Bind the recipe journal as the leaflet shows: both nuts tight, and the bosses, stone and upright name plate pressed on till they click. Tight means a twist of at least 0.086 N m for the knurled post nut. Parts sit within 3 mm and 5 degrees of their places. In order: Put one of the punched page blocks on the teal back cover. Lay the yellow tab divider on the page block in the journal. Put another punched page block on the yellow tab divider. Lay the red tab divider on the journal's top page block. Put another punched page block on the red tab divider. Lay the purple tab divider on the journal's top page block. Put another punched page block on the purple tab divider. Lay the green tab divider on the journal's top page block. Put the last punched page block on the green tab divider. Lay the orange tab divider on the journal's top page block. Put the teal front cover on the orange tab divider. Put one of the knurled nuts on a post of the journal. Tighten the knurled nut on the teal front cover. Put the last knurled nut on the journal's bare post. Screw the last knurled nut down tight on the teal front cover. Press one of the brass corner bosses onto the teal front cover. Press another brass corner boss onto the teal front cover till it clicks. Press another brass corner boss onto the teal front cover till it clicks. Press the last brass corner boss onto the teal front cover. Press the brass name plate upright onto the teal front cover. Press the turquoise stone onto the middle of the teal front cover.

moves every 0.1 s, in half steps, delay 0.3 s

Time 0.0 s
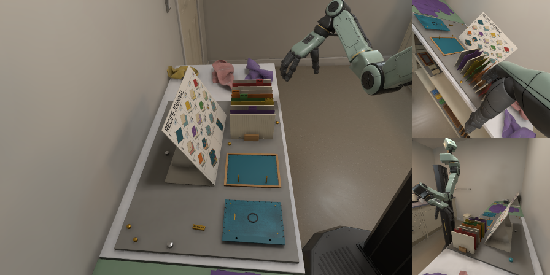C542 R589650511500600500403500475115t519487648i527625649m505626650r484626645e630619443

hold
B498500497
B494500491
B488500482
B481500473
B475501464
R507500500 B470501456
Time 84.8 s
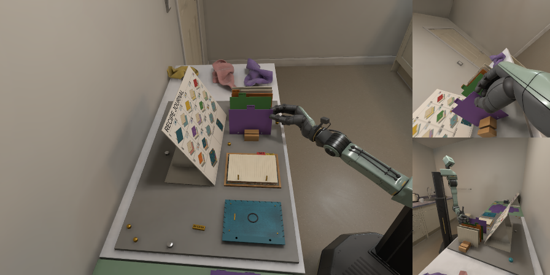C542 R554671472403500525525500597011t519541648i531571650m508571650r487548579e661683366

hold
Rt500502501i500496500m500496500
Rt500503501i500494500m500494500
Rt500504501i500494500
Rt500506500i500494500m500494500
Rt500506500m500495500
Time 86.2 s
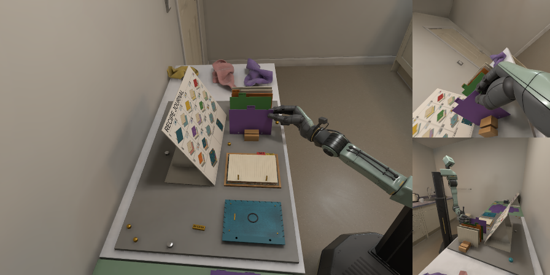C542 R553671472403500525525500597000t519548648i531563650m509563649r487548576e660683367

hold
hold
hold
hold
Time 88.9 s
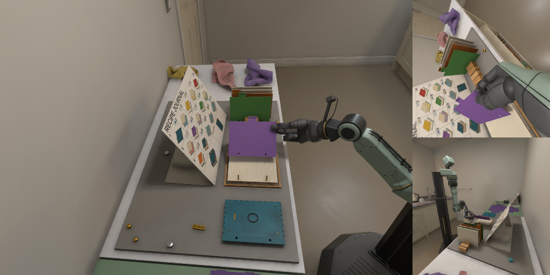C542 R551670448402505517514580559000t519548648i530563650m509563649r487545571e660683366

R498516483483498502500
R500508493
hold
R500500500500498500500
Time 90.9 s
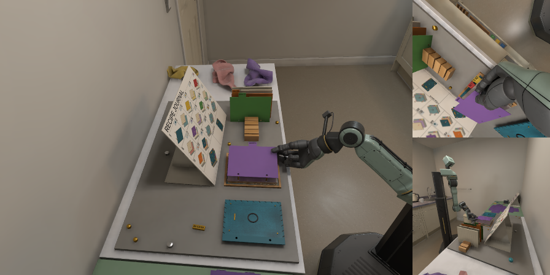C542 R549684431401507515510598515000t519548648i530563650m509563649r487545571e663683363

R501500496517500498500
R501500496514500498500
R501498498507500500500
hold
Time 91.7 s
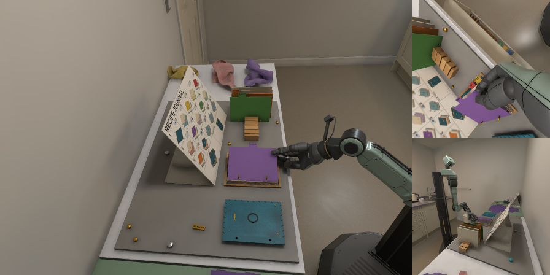C542 R549685430401507515511595530000t519548648i530563650m509563649r487545571e667683360

hold
Ri500501500m500501500
Rt500500499i500501500m500501500
Rt500497500i500503500m500503500
Rt500494500i500507500m500507500r500501503
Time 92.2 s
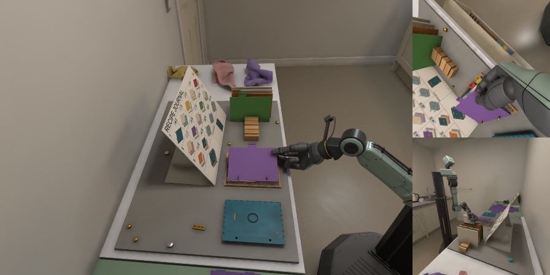C542 R549685430401507515511595530000t519546649i531564650m509564649r487545571e667683360

Rm499506500r500502505
Rt500498501i500503500r500501505
R500502500501500498500m499504502r500502505
R500504500498500493500t500501500m499505502r500501504
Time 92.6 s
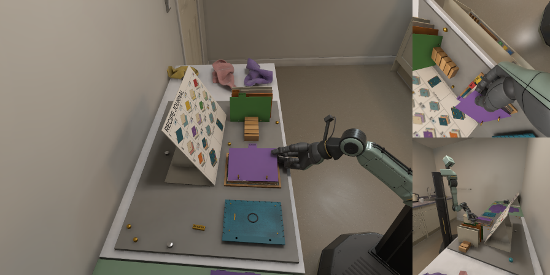C542 R549684430401507515511595530005t519543648i531568650m509567649r487545572e667683360

R502506501494498485500
R503508500493498477500m500506502r500501502
R504508501491498473500
R503506500489496471500m500505502
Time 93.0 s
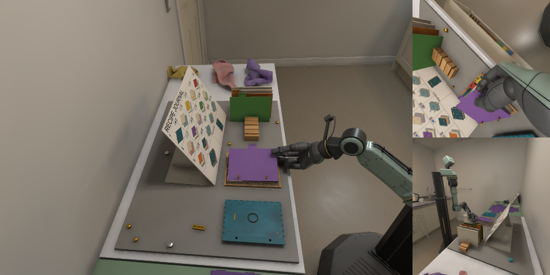C542 R550684430402509516513595530009t519541649i531571650m508568649r487548578e666683361

R504504501491496475500m500503501
R513500500493498482500
R522496497496500489500
R528492496m501499499
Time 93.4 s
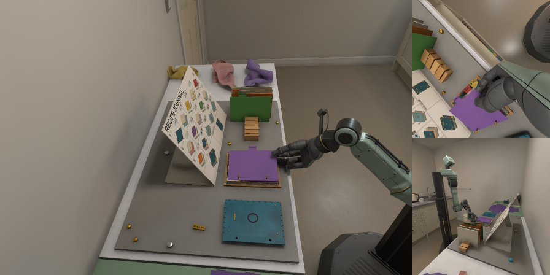C542 R551687430405528512530592524011t519541649i531571650m508572650r486548580e658683367

R531492496500498497500m500497499
R520494497m500497499
R504498501500500500500
hold
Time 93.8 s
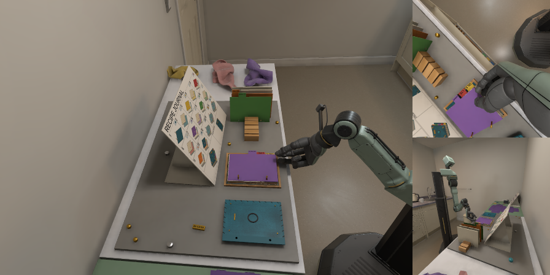C542 R555686429408537511538590521012t519541648i531571650m508574651r486548580e656683368

R500500500
R502498501
R509492515507500500500
R514486531517498501500
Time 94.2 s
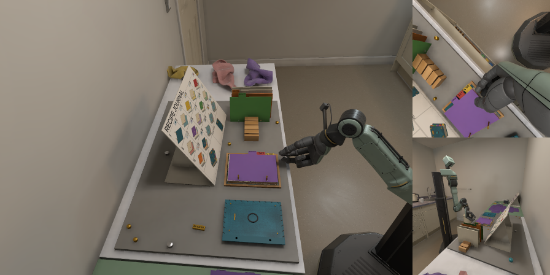C542 R558686429408537510539590521011t519541648i531571650m508572650r486548580e657683368

R515486549526498502500
R512488563532498502500
R509488567534498501500
R509488570536498502500
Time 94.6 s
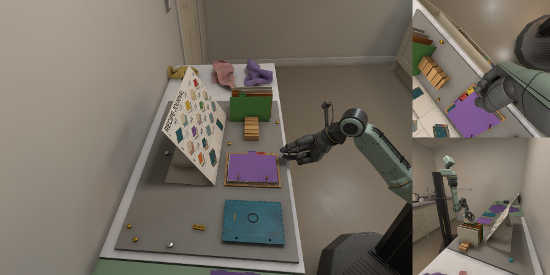C542 R559684433408536512538588527011t519541648i531571650m508572650r486548580e657683368

R509490570536498502500
R509490570536498502500
R508492572538498504500
R508492572538498504500
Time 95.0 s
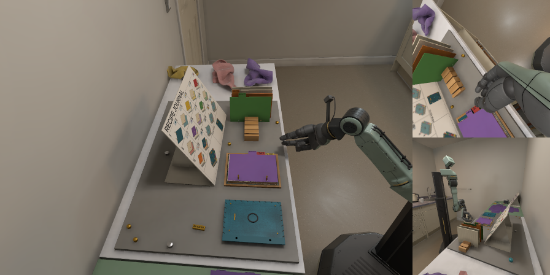C542 R561681448407531518536579550011t519541648i531571650m508572650r486548580e659683367

R509490570535498504500
R509490570535500504500
R509490570536500502500
R509490570536498502500
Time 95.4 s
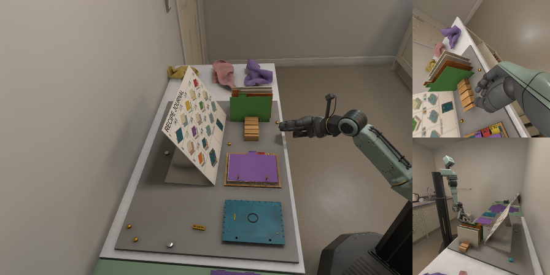C542 R563679463405524522532563570011t519541648i531571650m508572650r486548580e660683367

R509490570536498502500
R511490571535498504500
R511490571535498504500
R511492567533500503500
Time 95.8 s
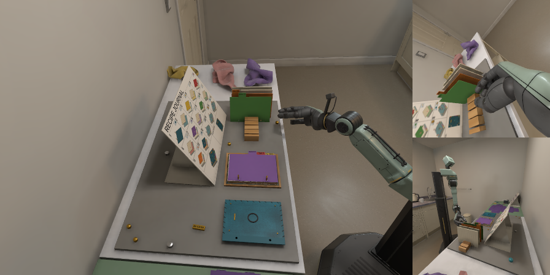C542 R565676479404515525529543586011t519541648i531571650m508572650r486548580e659683370

R509492557529500502500
R506494545523500503500
R505494539519500502500
R503494538516500502500
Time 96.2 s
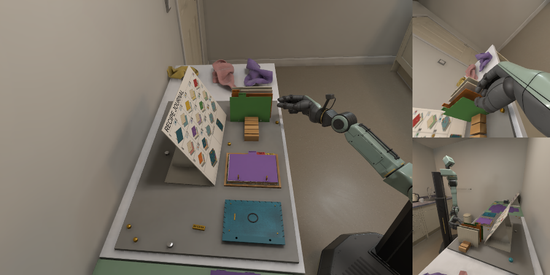C542 R567673494404507525526519595011t519541648i531571650m508572650r486548580e656682377

R500496536514500501500
R499498524510500500500
hold
hold
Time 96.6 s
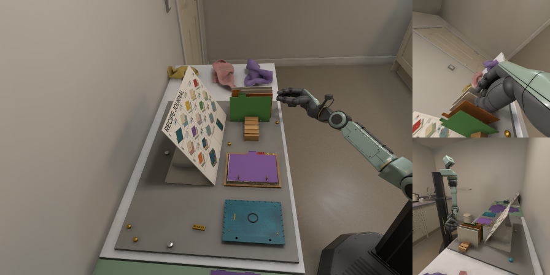C542 R567672504403501525525505597011t519541648i531571650m508572650r486548580e654680383

hold
R500500500
R496500502
R483498502
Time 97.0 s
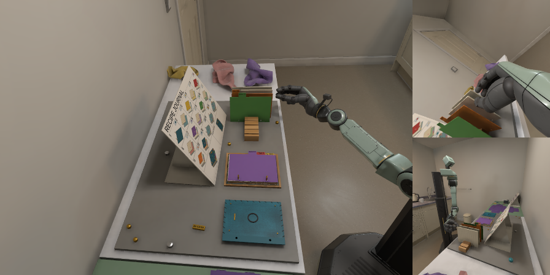C542 R567671507403500525525501597011t519541648i531571650m508572650r486548580e653680386

R470496502
R470498502501500498500
R473500502
R478500503
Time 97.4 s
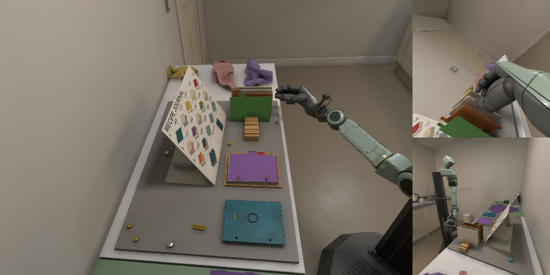C542 R566671507403500525525501597011t519541648i531571650m508572650r486548580e652679387

R482500501
R490500500
R494500501
hold
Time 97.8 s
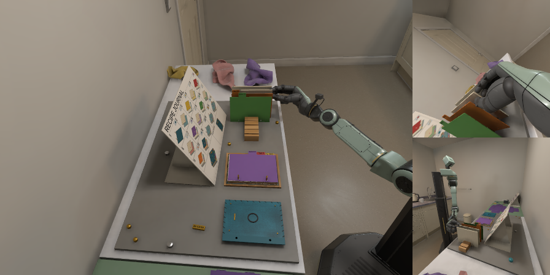C542 R560671508403500525525500597010t519541648i531571650m508571650r486548580e649678389

Rt501499500
Rt500501500i500497500m500500501
Rt500504500i500494500m500497501
hold
Rt500504500i500494499m500496500
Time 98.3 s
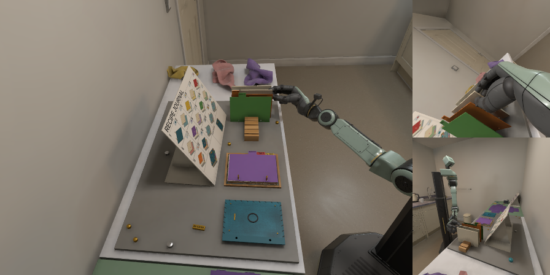C542 R559671508403500525525500597009t519542648i531571650m508569649r486548580e649678389

Rt500504500i500495500m500495500
Rt501506499i499496499m500498499r500500499
Rt502517494i498492497m500494496r500500497
Rt503527488i497488494m499490493r500500496
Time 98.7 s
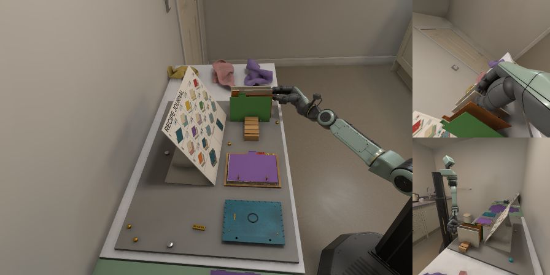C542 R558671508403500525525500597002t519545649i531565650m508566650r486548580e649678390

Rt504528487i497487493m499488493
Rt504527488i496485494m499487494r500500496
hold
Rr500500497
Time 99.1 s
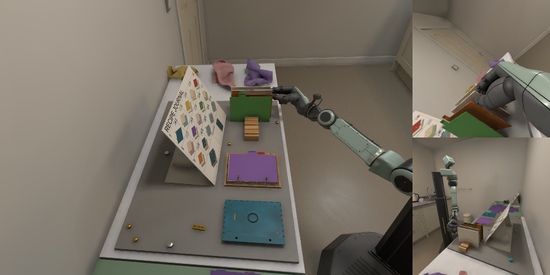C542 R558671508403500525525500597000t519547648i531564650m508565649r487549577e649678390

Rr500501497
Rr500497497
hold
hold
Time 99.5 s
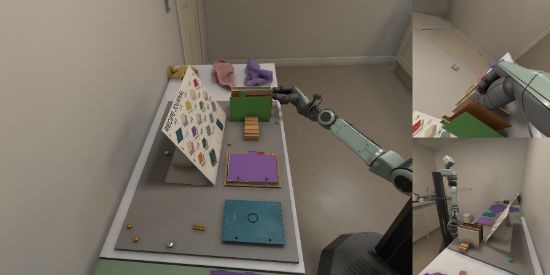C542 R558671508403500525525500597000t519547648i529564650m509564649r487549574e649678390

hold
hold
hold
hold
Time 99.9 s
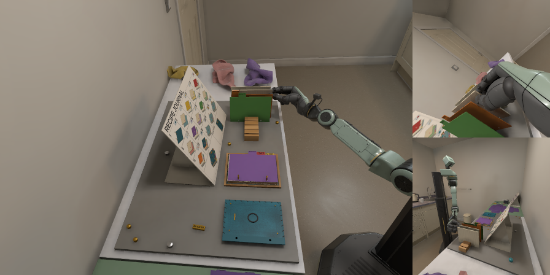C542 R558671508403500525525500597000t519547648i529564650m509564649r487546571e649678390

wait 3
R500476500
R500452500
R500438500
R500432500
R500416500
R500404500499500502500
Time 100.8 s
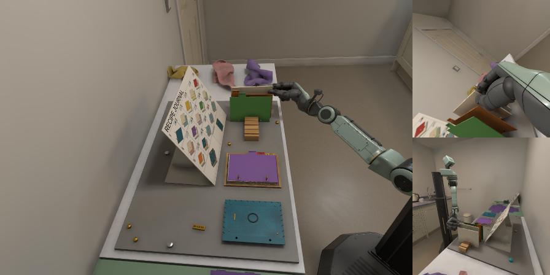C542 R558664508403501525525500597000t519547648i529564650m509564649r487546571e649678390

R500398500496500502500
R500396500496498502500
R500394497493498502500
R499400494488498503500
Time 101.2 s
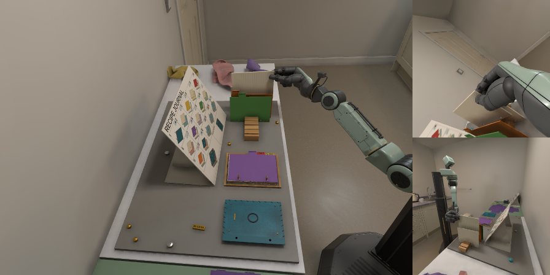C542 R558645508403500525525501597000t519547648i529564650m509564649r487546571e647677393

R498426483478498503500
R496460469470498507500
R494504452467498507500
R492540441467496507500
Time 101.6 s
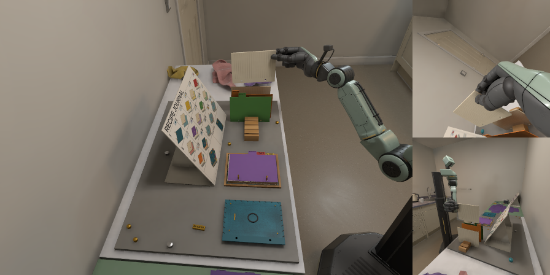C542 R558623507403501524524510597000t519547648i529564650m509564649r487546571e643673401

R491560433468496506500
R491568427471496505500
R489570423472496506500
R490570421472496506500
